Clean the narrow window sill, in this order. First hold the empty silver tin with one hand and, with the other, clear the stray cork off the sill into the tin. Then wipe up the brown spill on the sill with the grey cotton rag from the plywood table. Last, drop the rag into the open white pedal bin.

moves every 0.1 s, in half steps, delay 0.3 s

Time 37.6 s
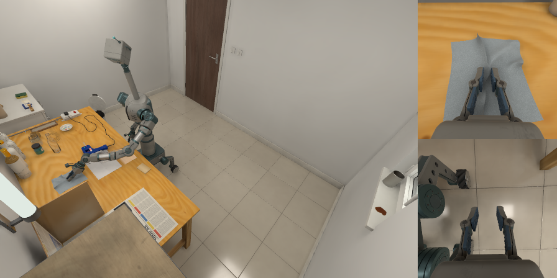C542 R281962704472591468425500566038e336847740 L246856485443563448433500574013e351825544

hold
L506508498
L508496501
L510478503
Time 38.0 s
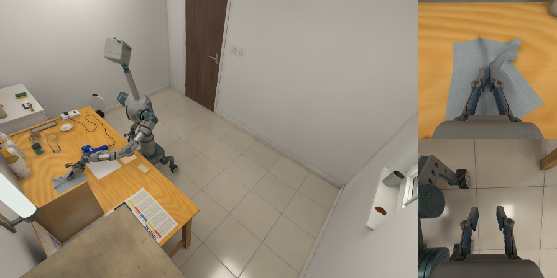C542 R281962704472591468425500566038e336847740 L246856484443563448432500573007e351825544

L510446505
L509416509
L513404511
L513402511
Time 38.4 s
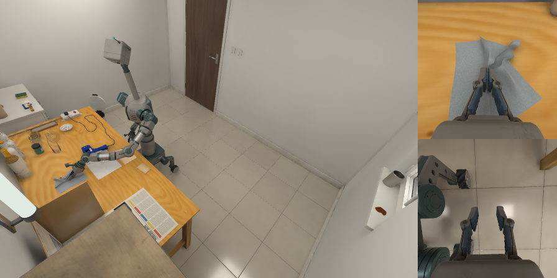C542 R281962704472591469425500566038e336847740 L247853485444564448432500573003e352825543

L511402511
L513402511
L515402513
L519404517500502498500
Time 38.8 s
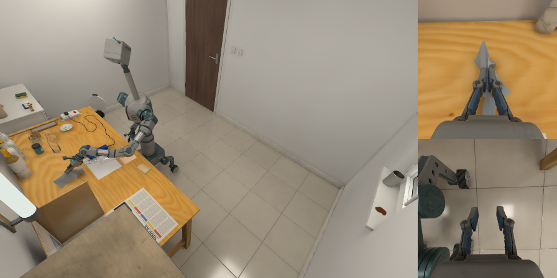C542 R281962704472591469425500566038e336847740 L249833487444564448432500573003e354819539

L526406526
L536408532
L543414541500502500500
L549420547
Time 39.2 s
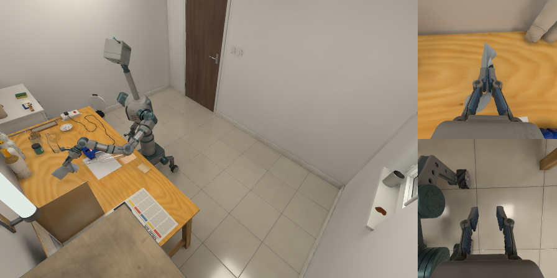C542 R281962704472591469425500566038e336847740 L253813490444564448432500574003e354811536

L553422554500502500500
L557424554500504500500
L557428556500504500500
L557428556500502500500
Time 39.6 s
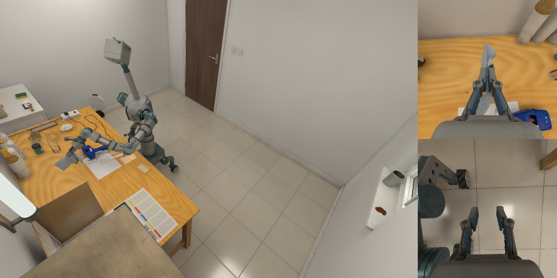C542 R281962704472591469425500566038e336847740 L262795499443564448433500574003e359805533

L557426556500502500500
L557426556500504500500e519456489
L555428556e533434486
L557428556500502498500e543416487
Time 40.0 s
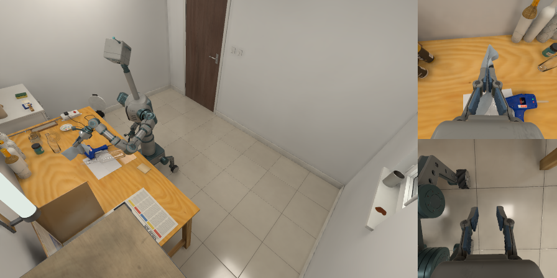C542 R281962704472591469425500566038e336847740 L274779511441562449435500576003e364800530

L556428558500502498500e549408491
L557428556500504500500e554408497
L555430554e556408504
L551436549e548422509
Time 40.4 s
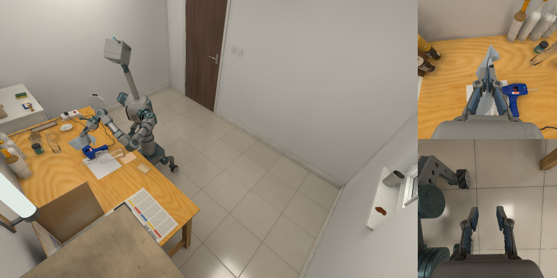C542 R281962704472591469425500566038e336847740 L286764523440562449436501577003e371787527

L538452537502502500500e533444510
L523468523e528462508
L511484511
hold
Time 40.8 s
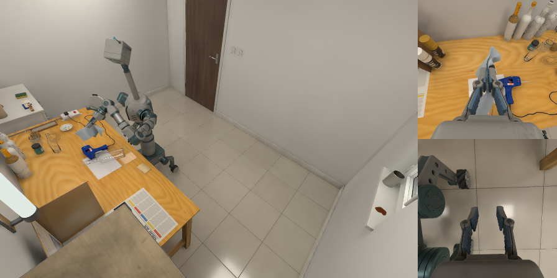C542 R281962704472591468425500566038e336847740 L297750534438561450437501578003e382768528

hold
L500496502
hold
hold
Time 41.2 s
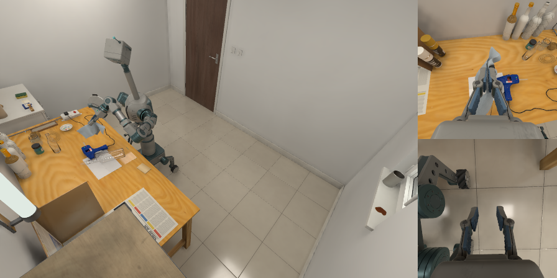C542 R281962704472591469425500566038e336847740 L299747536438561451438500578003e385763529

hold
hold
hold
hold
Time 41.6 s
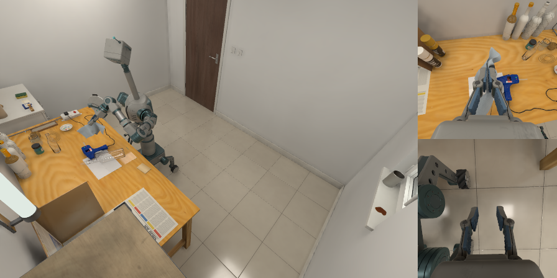C542 R281962704472591469425500566038e336847740 L299747536438561451438500578003e385762529

hold
hold
B501505503
B502511507
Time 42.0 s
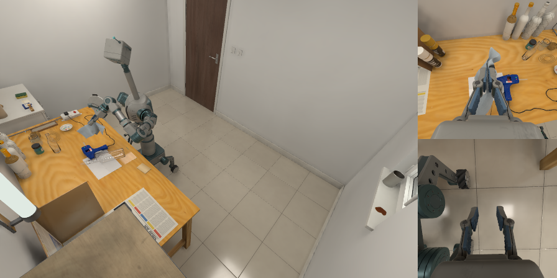C542 R281962704472591469425500566038e336847740 L299747536438561451438500578003e385762529

B502518511
R502494498 B503525516
B504531520
B504536523
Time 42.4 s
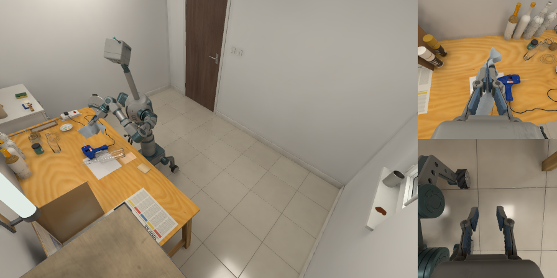C542 R282963701472591468424500565038e337847738 L301747534439561450437501577003e388762528

B504542526
B505547530
B506551533
B506555536
